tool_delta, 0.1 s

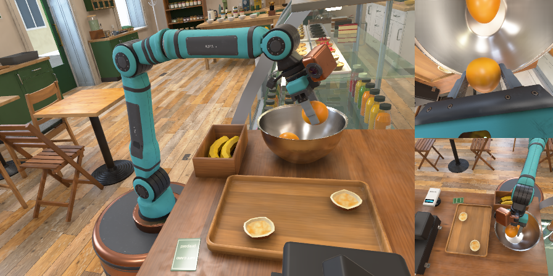R 263 338 732, 38 90 -20, 46 1 89, 66. Camera 1394, -6 45 89, 99 14 0

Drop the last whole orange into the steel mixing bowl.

R505509509499500500496
